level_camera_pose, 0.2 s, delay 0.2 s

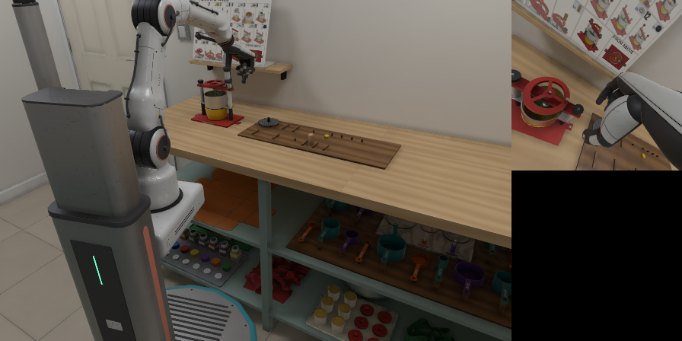R -92 445 1624, 0 100 0, 58 0 81, 48, tips 22 17 177, 22 111 174, 9 62 106, -14 57 94, -30 56 85. Base. Camera 1495, -1 48 88, 100 3 0
R477611656500600500558500581048t500500500i500500500m500500500r500500500l500500500 B500500500

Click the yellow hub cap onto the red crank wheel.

R493616647501600501548499588028t501512483i503483482
